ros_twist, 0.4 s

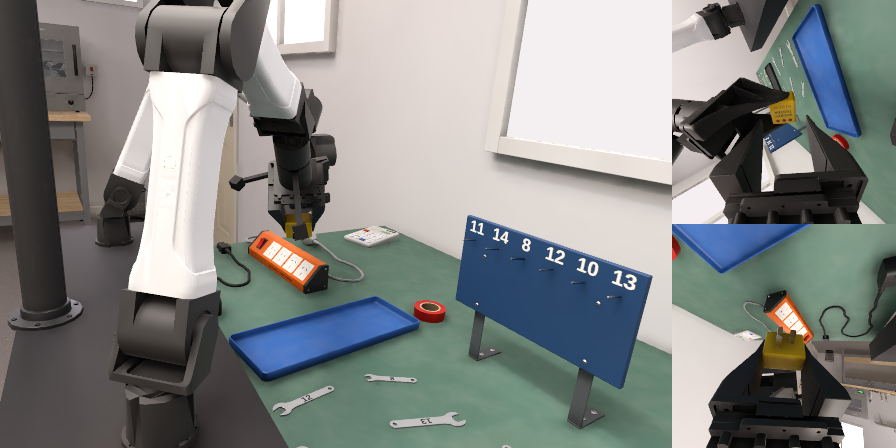R 354 55 177, 35 58 -74, -90 42 -9, 47. L 360 102 197, -10 -91 -41, 27 37 -89, 58. Camera 11 -703 424, 47 84 -28, 88 -47 6

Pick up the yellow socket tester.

right_twist: {linear: {x: 0.000, y: 0.000, z: 0.000}, angular: {x: 0.00, y: 0.00, z: 0.00}}
right_gripper: {position: 0.037}
left_twist: {linear: {x: -0.008, y: -0.081, z: -0.032}, angular: {x: -0.05, y: -0.01, z: 0.01}}
left_gripper: {position: 0.058}
